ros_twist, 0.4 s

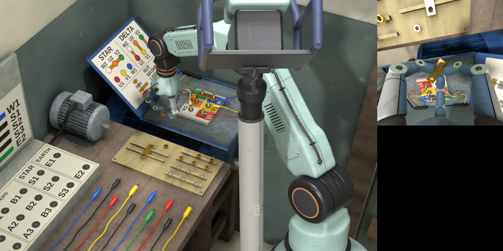R 515 188 75, -2 -1 -100, 100 2 -2, 18, tips 0 -20 133, 12 9 131, -13 9 131. Base. Camera -847 685 1344, 68 -28 -67, -37 -93 2

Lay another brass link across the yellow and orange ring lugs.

twist: {linear: {x: 0.073, y: -0.168, z: -0.003}, angular: {x: 0.01, y: -0.02, z: -0.71}}
gripper: {position: 0.003}
thumb: {thumb_x: 0.000, thumb_y: 0.000, thumb_z: 0.000}
index: {index_x: 0.000, index_y: 0.000, index_z: 0.000}
middle: {middle_x: 0.000, middle_y: 0.000, middle_z: 0.000}
cmd_vel: {linear: {x: 0.000, y: 0.000}, angular: {z: 0.000}}
